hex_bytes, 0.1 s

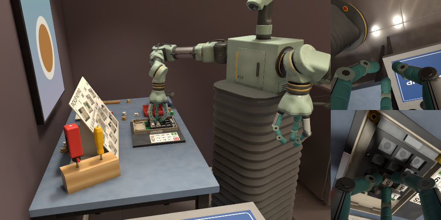R -59 538 1306, -6 99 -12, 15 -11 -98, 18, tips 0 -15 145, 16 9 145, -15 9 145. L 365 397 767, 0 100 0, 40 0 -92, 25, tips 0 20 147, 18 -10 147, -18 -10 147. Base. Camera 1446, -1 35 94, 100 4 0

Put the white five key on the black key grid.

7EA8067AE800800800DC28008008008008008007F280080D800800800800800800D30800800800800800800800800800800800800
